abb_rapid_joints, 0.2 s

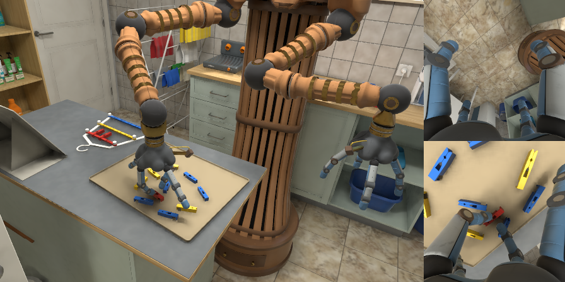R joints 40 88 -115 85 89 -65 70, 741 -259 47, 0 0 -100, 92 -40 0, 21, tips 0 -20 178, 146 0 158, 0 20 179, -146 0 158. L joints -41 71 92 116 -72 -97 16, 580 377 150, 0 0 -100, 0 -100 0, 195, tips 0 110 179, 110 0 179, 0 -110 179, -110 0 179. Torso joints 458. Base. Camera 1440 141 704, -83 -25 -50, -32 94 6
T_ROB_R: MoveAbsJ [39.8,87.5,-115.0,85.2,89.2,-64.9,69.6], vmax, fine, tool0;
T_ROB_R: g_MoveTo 21.1;
T_ROB_R: Set_thumb [0.0,-20.5,178.5];
T_ROB_R: Set_index [145.8,0.1,157.8];
T_ROB_R: Set_middle [-0.1,20.2,178.7];
T_ROB_R: Set_ring [-145.9,0.1,157.7];
T_ROB_L: MoveAbsJ [-41.4,71.2,92.0,116.4,-72.1,-96.6,15.7], vmax, fine, tool0;
T_ROB_L: g_MoveTo 195.4;
T_ROB_L: Set_thumb [0.0,109.8,178.8];
T_ROB_L: Set_index [109.8,0.0,178.8];
T_ROB_L: Set_middle [0.0,-109.8,178.8];
T_ROB_L: Set_ring [-109.8,0.0,178.8];
Set_torso [458.0];
Set_base [0.0,0.0,0.0];

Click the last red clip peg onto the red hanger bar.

T_ROB_R: MoveAbsJ [39.3,86.6,-115.3,84.4,88.4,-64.5,69.6], vmax, fine, tool0;
T_ROB_R: g_MoveTo 20.9;
T_ROB_R: Set_thumb [0.0,-19.7,178.6];
T_ROB_R: Set_index [145.2,0.1,157.8];
T_ROB_R: Set_middle [-0.1,20.3,178.7];
T_ROB_R: Set_ring [-145.1,0.1,158.6];
Set_base [0.0,-0.1,0.0];
